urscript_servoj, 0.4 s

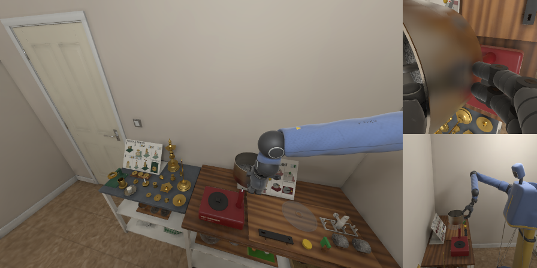R joints 107 28 -112 129 -72 -24 3, 684 -60 1187, 46 4 -89, -88 -11 -46, 2, tips 0 -12 176, 15 12 178, -15 12 178. Torso joints 919. Base. Camera 146 25 1760, 81 30 -50, 34 -94 -1
servoj([1.8739, 0.4823, -1.9559, 2.2488, -1.2584, -0.4189, 0.0467])
rq_move(252)
set_thumb([0.000, -0.012, 0.176])
set_index([0.015, 0.012, 0.178])
set_middle([-0.015, 0.012, 0.178])
set_torso([0.919])
set_base([0.000, 0.000, 0.0000])

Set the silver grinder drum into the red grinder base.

servoj([1.8841, 0.2515, -1.9385, 2.2562, -1.3381, -0.4698, 0.3144])
rq_move(255)
set_thumb([0.000, 0.016, 0.159])
set_index([0.015, -0.013, 0.166])
set_middle([-0.015, -0.012, 0.166])
set_base([0.000, 0.000, 0.0002])
